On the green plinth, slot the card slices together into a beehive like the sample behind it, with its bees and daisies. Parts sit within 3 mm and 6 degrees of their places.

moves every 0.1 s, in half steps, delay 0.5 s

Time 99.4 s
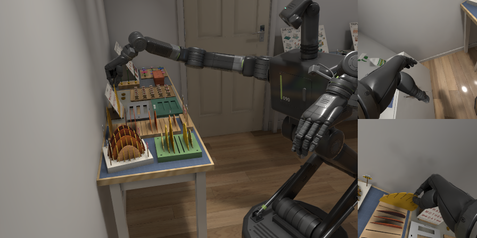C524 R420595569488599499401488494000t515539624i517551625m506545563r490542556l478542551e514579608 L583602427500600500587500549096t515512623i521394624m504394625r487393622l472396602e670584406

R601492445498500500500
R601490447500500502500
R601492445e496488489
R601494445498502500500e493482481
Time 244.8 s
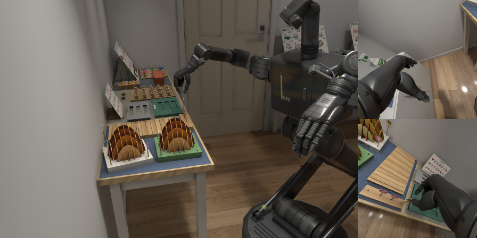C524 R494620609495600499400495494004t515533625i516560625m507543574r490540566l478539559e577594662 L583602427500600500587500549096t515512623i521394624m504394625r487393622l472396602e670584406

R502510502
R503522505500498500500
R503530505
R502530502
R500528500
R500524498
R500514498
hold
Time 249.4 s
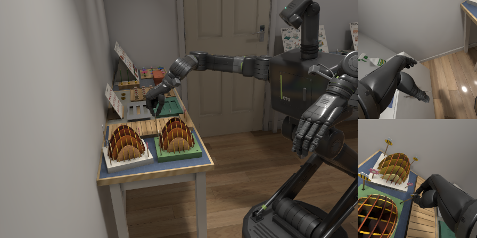C524 R465623542492600503400492496000t515540624i516553625m507543572r490540565l479539558e517585618 L583602427500600500587500549096t515512623i521394624m504394625r487393622l472396602e670584406

hold
R504498503
hold
hold
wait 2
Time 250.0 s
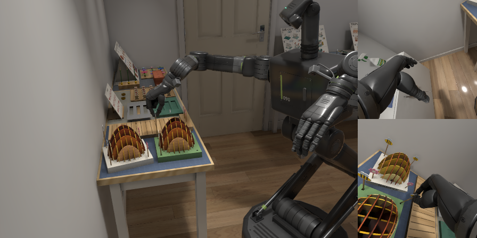C524 R465623542492600503400492496000t515540624i516553625m507543572r490540565l479539558e517585618 L583602427500600500587500549096t515512623i521394624m504394625r487393622l472396602e670584406

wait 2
R502502502
R500506502
R500510502
R502512502
R502514500496500501500
R500516500493500505500
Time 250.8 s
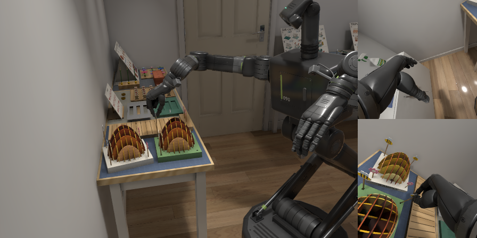C524 R466623543492600503400492496000t515540624i516553625m507543572r490540565l479539558e517585618 L583602427500600500587500549096t515512623i521394624m504394625r487393622l472396602e670584406

R500514500
R502512502498500502500
R502506500e501496504
R502504502
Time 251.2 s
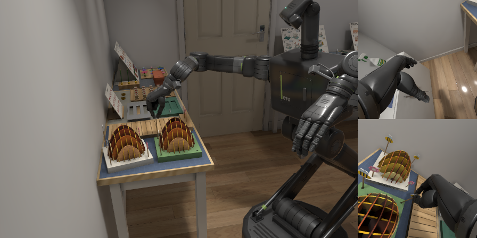C524 R466626543492600503400492496000t515540624i516553625m507543572r490540565l479539558e518586618 L583602427500600500587500549096t515512623i521394624m504394625r487393622l472396602e670584406

R500502500
hold
hold
hold
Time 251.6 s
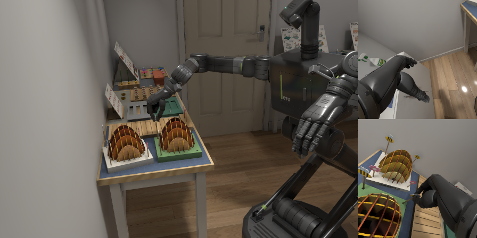C524 R465629542490600500401490496000t515540624i516553625m507543572r490540565l479539558e518587620 L583602427500600500587500549096t515512623i521394624m504394625r487393622l472396602e670584406

Rt500501500i500499500
Rt500499500i500499500
Ri500501500
Rt500498500i500502500
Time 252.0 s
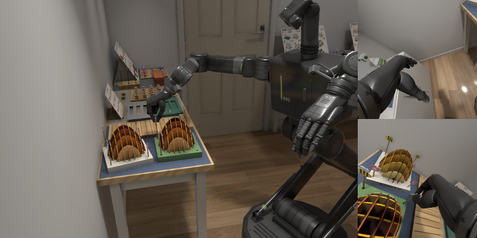C524 R465629542490600500401490496000t515540624i516553625m507543572r490540565l479539558e518587620 L583602427500600500587500549096t515512623i521394624m504394625r487393622l472396602e670584406

Rt500498500i500503500
Rt500497500i499504500
Rt500496500i499505500m500500501r500500501l500500501
hold
Rm500500502
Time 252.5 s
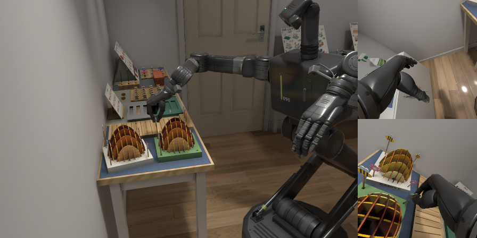C524 R465630542490600500401490496000t515539624i516554626m507543572r490540565l479539558e518587620 L583602427500600500587500549096t515512623i521394624m504394625r487393622l472396602e670584406

hold
R502494500
R502486500t500499500
R502476500
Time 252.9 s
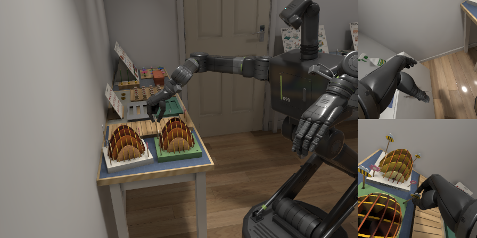C524 R465630542490600500401490496001t515535624i516559626m507543573r490540565l479539559e518587620 L583602427500600500587500549096t515512623i521394624m504394625r487393622l472396602e670584406

R502464500
R502462502
R502470502
R500482502
R500490500
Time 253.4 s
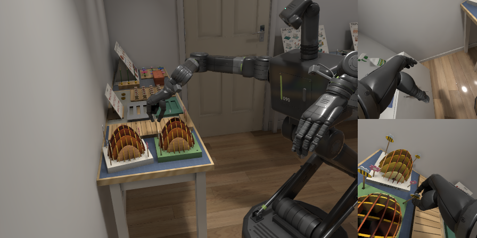C524 R465629542490600500401490496003t515534624i516560626m507543574r490540566l479539559e518587620 L583602427500600500587500549096t515512623i521394624m504394625r487393622l472396602e670584406

hold
hold
hold
hold
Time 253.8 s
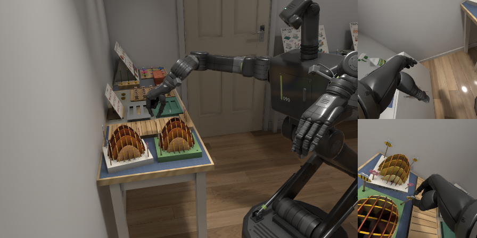C524 R465622542490600500401490496004t515533624i516560626m507543574r490540566l479539559e518585620 L583602427500600500587500549096t515512623i521394624m504394625r487393622l472396602e670584406

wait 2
R505480507
R512466514
R530470536
R546486561500500498500
R561496580501498496500
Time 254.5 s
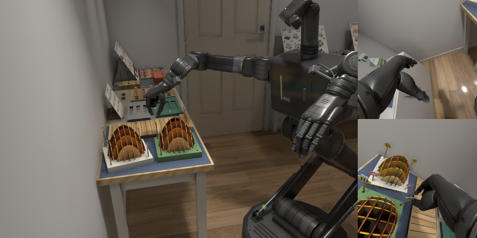C524 R465621542490600500401490496004t515533624i516560626m507543574r490540566l479539559e518584619 L583602427500600500587500549096t515512623i521394624m504394625r487393622l472396602e670584406

R568500589e566506587
R569502591501498496500e575506584
R570502589
R570508589501498496500
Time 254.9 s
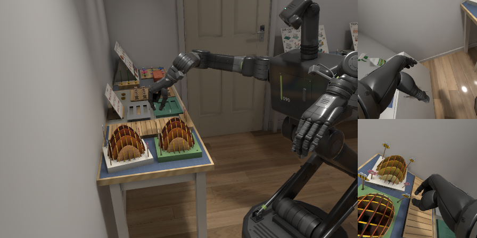C524 R469617547490600500401490496004t515533624i516560626m507543574r490540566l479539559e520583622 L583602427500600500587500549096t515512623i521394624m504394625r487393622l472396602e670584406

R568512587501498496500
R560532577
R546550561
R528558537500500498500
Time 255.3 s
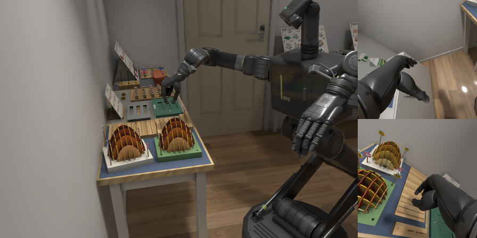C524 R483617565492600500400492495004t515533624i516560626m507543574r490540566l479539559e533585639 L583602427500600500587500549096t515512623i521394624m504394625r487393622l472396602e670584406

R512550514
R502530502500500498500
hold
hold
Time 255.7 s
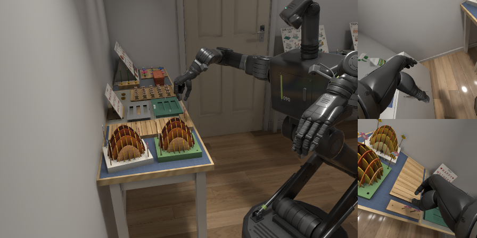C524 R496622583493600500400493494004t515533624i516560626m507543574r490540566l479539559e553589655 L583602427500600500587500549096t515512623i521394624m504394625r487393622l472396602e670584406

R500498498
hold
hold
hold
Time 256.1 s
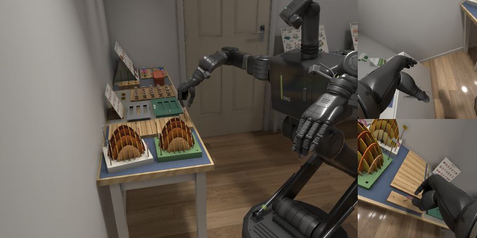C524 R499631586495600500400495494004t515533624i516560626m507543574r490540566l479539559e562589658 L583602427500600500587500549096t515512623i521394624m504394625r487393622l472396602e670584406

hold
hold
hold
R498500498
R496500497
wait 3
R498514502
R496530501
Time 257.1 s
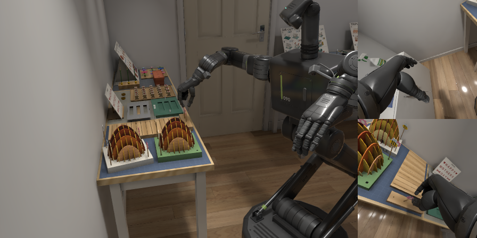C524 R499631586495600500400495494004t515533624i516560626m507543574r490540566l479539559e562589658 L583602427500600500587500549096t515512623i521394624m504394625r487393622l472396602e670584406

R496538501
R498534500e502504502
R500520500e502508502
R500506500
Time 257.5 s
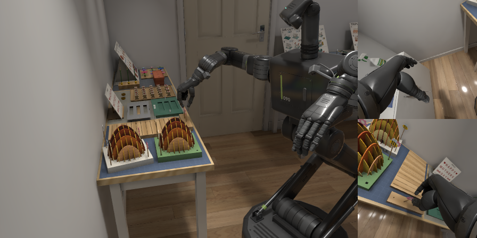C524 R498631586495600500400495494004t515533624i516560626m507543574r490540566l479539559e561589658 L583602427500600500587500549096t515512623i521394624m504394625r487393622l472396602e670584406

hold
hold
Rt500503500i500497500
Rt501505500i501494500
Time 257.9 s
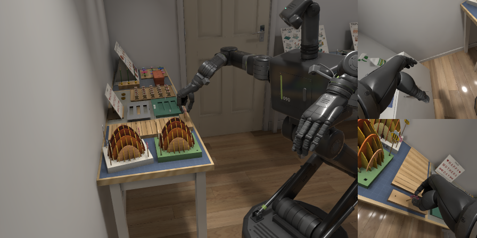C524 R498639586495600500400495494004t515533624i516560626m507543574r490540566l479539559e561589658 L583602427500600500587500549096t515512623i521394624m504394625r487393622l472396602e670584406

hold
Rt500505500i501494500
R500496500t500504500i501495499
R500484500t500504500
R500470500t500501499
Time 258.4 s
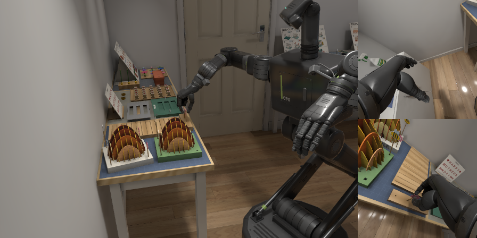C524 R498639586495600500400495494003t515534624i516560626m507543574r490540566l479539559e562590658 L583602427500600500587500549096t515512623i521394624m504394625r487393622l472396602e670584406

R500462498m499500499r500500499l500500499
R500462500m500500498
R500474500m500500498
hold
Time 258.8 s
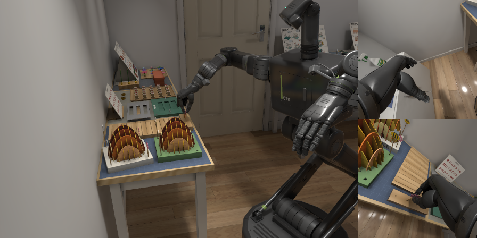C524 R498639586495600500400495494000t515539625i517553626m507543574r490540566l479539559e562590658 L583602427500600500587500549096t515512623i521394624m504394625r487393622l472396602e670584406

hold
hold
R502494476
R507488450
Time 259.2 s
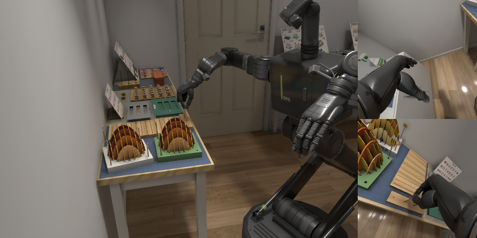C524 R498632586495600500400495494000t515539624i517552626m506544573r490540565l479539559e561590658 L583602427500600500587500549096t515512623i521394624m504394625r487393622l472396602e670584406

R511482425502500502500
R512480409502502502500
R512476398
R514476397502502500500
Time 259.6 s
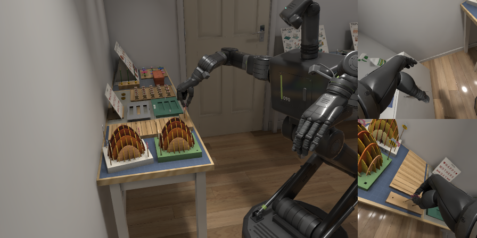C524 R498631586495600500400495494000t515539624i517552625m507543572r490540565l479539558e561590658 L583602427500600500587500549096t515512623i521394624m504394625r487393622l472396602e670584406

R514476397502502502500e397476403
R514476399e411470395
R514474399502500502500
R516476399
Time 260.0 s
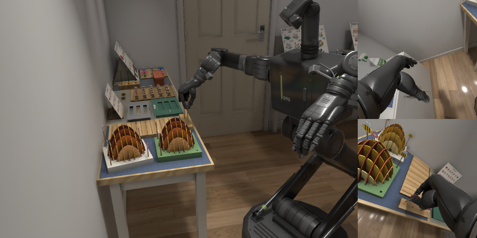C524 R500627570493600500400493495000t515539624i517552625m507543572r490540565l479539558e546588651 L583602427500600500587500549096t515512623i521394624m504394625r487393622l472396602e670584406

R516478397502502502500t501502500i500498500r500501499e442474378
R516484397e460452381
R516496399e478436384
R514510407500500502500e490438397
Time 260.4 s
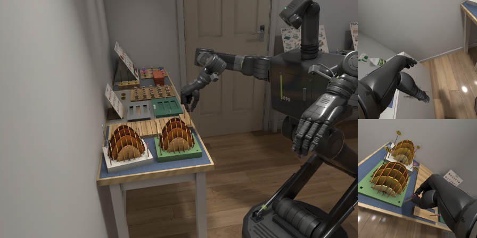C524 R503622548492600501400492496000t515539624i517552625m507543572r490540565l479539558e525583630 L583602427500600500587500549096t515512623i521394624m504394625r487393622l472396602e670584406

R513536427500502502500e491474413
R509554449e491506434
R503556474
R501546492
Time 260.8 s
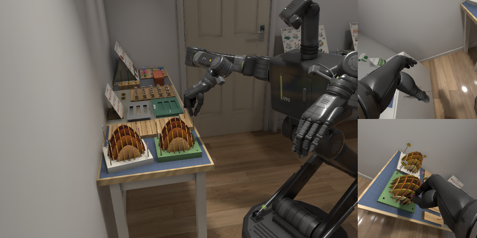C524 R506619527491600503400491497000t515539624i517552626m507543572r490541564l479539558e513577605 L583602427500600500587500549096t515512623i521394624m504394625r487393622l472396602e670584406

R502528500
hold
hold
hold
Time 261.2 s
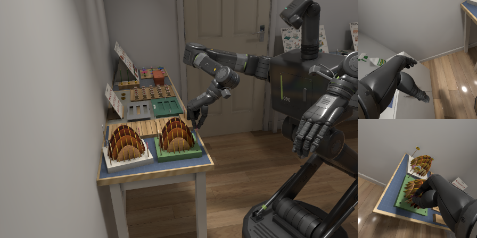C524 R508627512490599504400490498000t515539625i517552626m507543572r490541564l479539558e511570586 L583603427500600500587500549096t515512623i521394624m504394625r487393622l472396602e670584406

hold
hold
R501498506
hold
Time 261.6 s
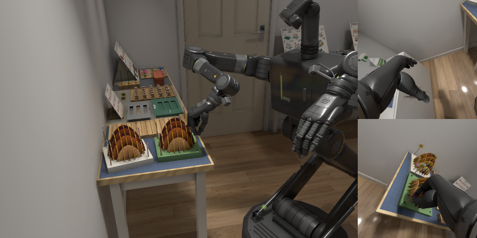C524 R508632512490599503401490498000t515539625i517552626m507543572r490541564l479539558e510574584 L583602427500600500587500549096t515512623i521394624m504394625r487393622l472396602e670584406

hold
hold
hold
hold
hold
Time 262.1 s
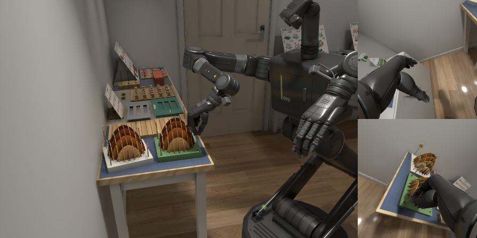C524 R508632512490599503400490498000t515539625i517552626m507543572r490541564l479539558e510574584 L583602427500600500587500549096t515512623i521394624m504394625r487393622l472396602e670584406

R501502504498496502500
R501506504498492502500
R501510504
R501510504498498500500
R500514502495500503500
R500516502493500505500
R502516502
R502512502498500502500
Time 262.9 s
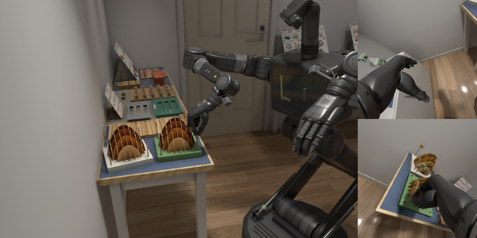C524 R508633512489599502401490495000t515539625i517552626m507543572r490541564l479539558e510574586 L583602427500600500587500549096t515512623i521394624m504394625r487393622l472396602e670584406

R500508502
R500506502
hold
R500500500
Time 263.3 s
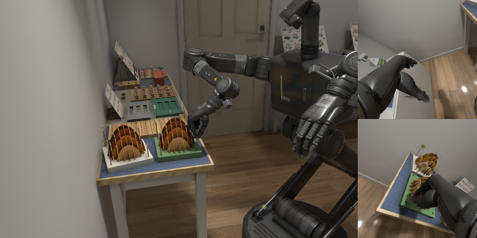C524 R508636512488599499401488494000t515539625i517552626m507543572r490541564l479539558e510576586 L583602427500600500587500549096t515512623i521394624m504394625r487393622l472396602e670584406

hold
hold
hold
Rt500501500i500499500
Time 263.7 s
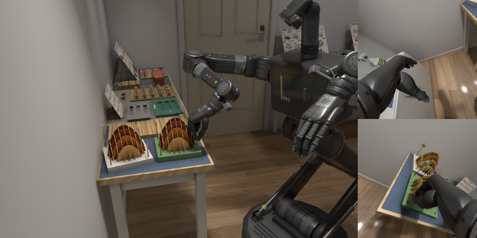C524 R508638512487599498401487494000t515539624i517552626m507543572r490541564l479539558e510578586 L583602427500600500587500549096t515512623i521394624m504394625r487393622l472396602e670584406

Rt500499500i500501500
hold
Rt500498500i500502500
Rt500498500i499504501
Rt500498500i499507501
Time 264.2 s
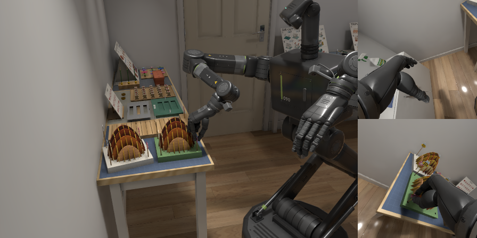C524 R508639512487599498401487494000t515539624i517552626m507543572r490541564l479539558e510578586 L583602427500600500587500549096t515512623i521394624m504394625r487393622l472396602e670584406

Rt500494500i498515501m500500501r500500501
Rt500496500i498512501l500500501
Rt500499500i499505499r500500502
Ri500499499m500500501
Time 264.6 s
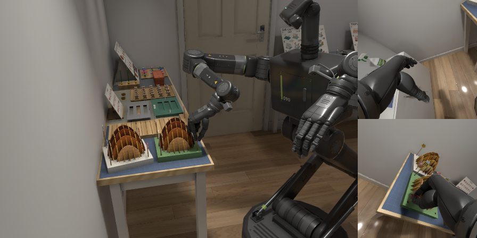C524 R508639512487599498401487494000t515537625i517551625m507543572r490541564l479539558e510578586 L583602427500600500587500549096t515512623i521394624m504394625r487393622l472396602e670584406

hold
hold
R502494502
R502488502
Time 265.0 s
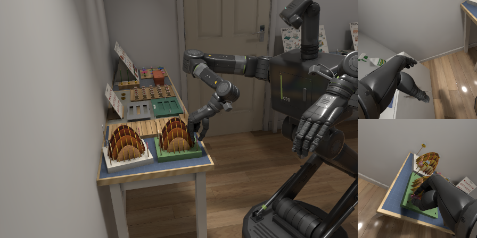C524 R508639512487599498401487494006t515532625i515561627m507543573r490541565l479539558e510578586 L583602427500600500587500549096t515512623i521394624m504394625r487393622l472396602e670584406

R502480502
R502472502
R502470502
R499474504e503482505
R499482504
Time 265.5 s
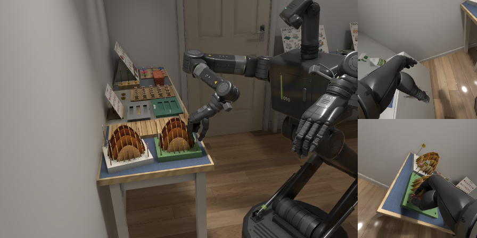C524 R508638512487599498401487494004t515533625i515560626m507543574r490541566l478539559e510578586 L583602427500600500587500549096t515512623i521394624m504394625r487393622l472396602e670584406

hold
hold
hold
hold
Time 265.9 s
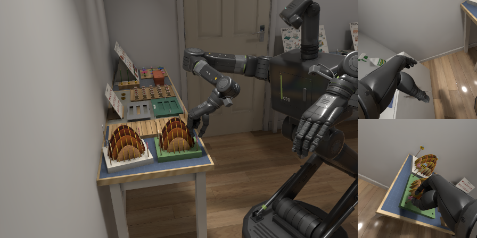C524 R508634512487599498401487494004t515533625i515560626m507543574r490541566l478539559e510576587 L583602427500600500587500549096t515512623i521394624m504394625r487393622l472396602e670584406

hold
hold
R501474504
R501448508
R497426526
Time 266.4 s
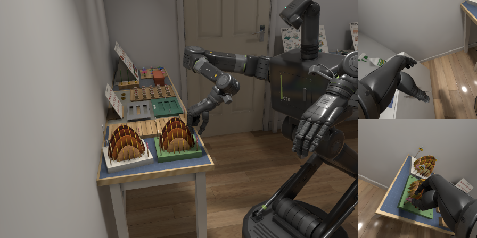C524 R508632512487599498401487494004t515533625i515560626m507543574r490541566l478539559e510574587 L583602427500600500587500549096t515512623i521394624m504394625r487393622l472396602e670584406

R495424550500500498500e516464560
R490438579e523478591
R487462599500500498500e530498609
R485484611501500496500e537518622
R486500613e547530624
